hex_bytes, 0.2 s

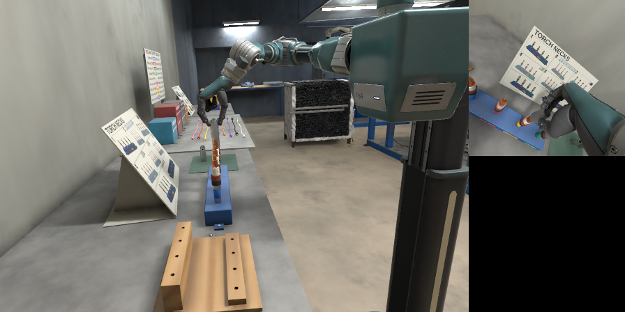R -72 148 874, -2 100 1, -100 -2 -6, 16, tips 15 29 124, 23 61 125, 6 60 125, -10 42 56, -22 42 51. Base. Camera 1180, -2 29 96, 100 5 0

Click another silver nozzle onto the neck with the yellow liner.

7FD8098217EF7DA801FC3800800800800800800800800800800800800800800800800800800
